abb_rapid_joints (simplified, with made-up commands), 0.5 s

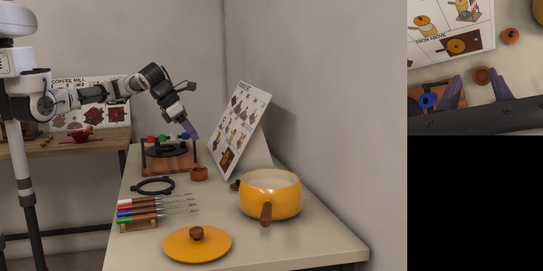R joints -55 88 77 128 113 91 -69, 722 -51 147, 51 0 -86, -1 -100 0, 47. Torso joints 609. Base. Camera 626 -1205 445, 11 96 -25, 99 -12 -6
MoveAbsJ [-55.5,88.0,77.3,128.3,112.9,91.2,-69.4], v10, fine, tool0;
g_MoveTo 47.0;
Set_torso [609.4];
Set_base [0.0,0.0,0.0];

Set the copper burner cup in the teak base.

MoveAbsJ [-56.9,83.6,86.2,133.6,122.2,89.4,-75.3], v150, fine, tool0;
g_MoveTo 82.0;
Set_base [-0.1,-0.2,0.0];
